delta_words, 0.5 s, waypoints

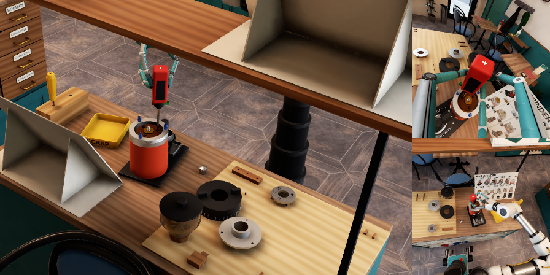R -99 835 1416, 15 52 -84, -98 1 -17, 30, tips 0 -40 198, 10 9 195, -7 9 195. Base. Camera 1991, 4 58 81, 100 -6 0

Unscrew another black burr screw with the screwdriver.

R left 1 down 6 tipaway 0 close 4t499554481i488469488m508469489 B500500500
